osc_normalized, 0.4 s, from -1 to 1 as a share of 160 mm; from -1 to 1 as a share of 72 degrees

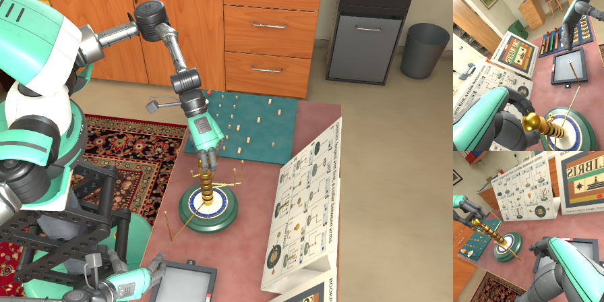R 295 -336 924, -8 88 -48, 96 -5 -27, 96, tips 15 -12 123, 21 106 124, 4 106 125, -13 107 122, -28 104 102. L 468 -99 974, 2 1 -100, -39 92 0, 29, tips 16 -24 124, 24 -67 125, 7 -68 126, -10 -41 57, -22 -41 52. Base. Camera 493 -869 1869, 3 67 -74, 100 -7 -2

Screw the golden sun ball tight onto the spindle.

[0.000, 0.000, 0.000, 0.000, 0.000, 0.000, -1.00, 0.000, 0.000, 0.000, 0.000, 0.000, 0.000, 0.000, 0.000, 0.000, 0.000, 0.000, 0.000, 0.000, 0.000, 0.000, -0.008, -0.001, -0.006, 0.010, 0.002, -0.602, 0.71, -0.010, -0.001, -0.006, 0.000, 0.000, 0.000, 0.000, 0.000, 0.000, -0.006, -0.011, -0.002, -0.002, -0.005, -0.006, 0.000, 0.000, 0.000]
